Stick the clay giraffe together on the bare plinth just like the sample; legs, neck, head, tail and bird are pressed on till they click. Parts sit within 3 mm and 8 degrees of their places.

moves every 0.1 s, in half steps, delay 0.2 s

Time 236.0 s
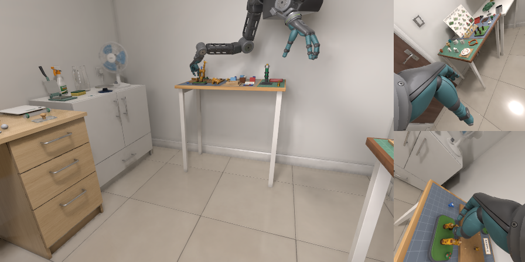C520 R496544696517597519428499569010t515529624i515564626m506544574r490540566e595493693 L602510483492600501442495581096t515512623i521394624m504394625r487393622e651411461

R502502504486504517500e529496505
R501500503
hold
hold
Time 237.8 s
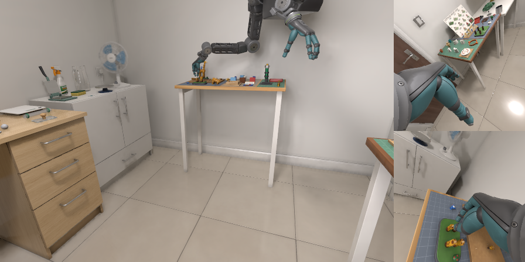C520 R497545697500600501431499572000t515538624i518558626m506544574r490540566e606493695 L602510483492600500442495581096t515512623i521394624m504394625r487393622e651411461

R502510497497500501500
R501518494
R500518496
R501514498
R503510499
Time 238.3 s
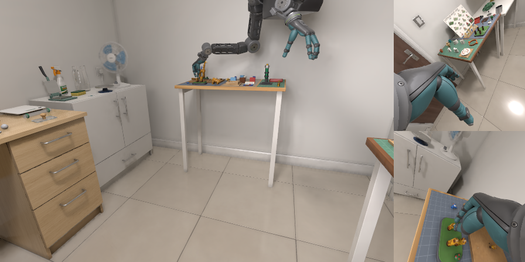C520 R497547697499600499431500572000t515538624i521554626m506544574r490540566e606493694 L603510483492600500442495581096t515512623i521394624m504394625r487393622e651411461

R506510501
R509514500t500501500i501500499
R512518500i502503500
R512522500i502504500
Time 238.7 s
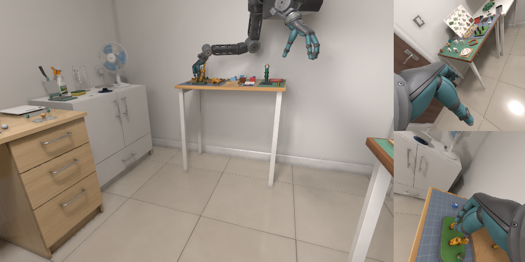C520 R497548696499600499431500572000t515538624i521554626m506544574r490540566e606493693 L602510483492600501442495581096t515512623i521394624m504394625r487393622e651411461

R513524501i501503500
R513524501t499501499i499502500
R512522500i498500501
R507512499
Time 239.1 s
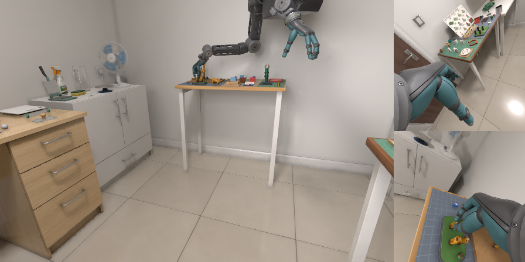C520 R498549697498600499431499572000t515538624i522556625m506544574r490540566e607493693 L602511483492600501442495581096t515512623i521394624m504394625r487393622e651411461

R505502499t503503500i499494500
R501496498t504504500i499494499
R498490499t505504500i500494499
R498484499
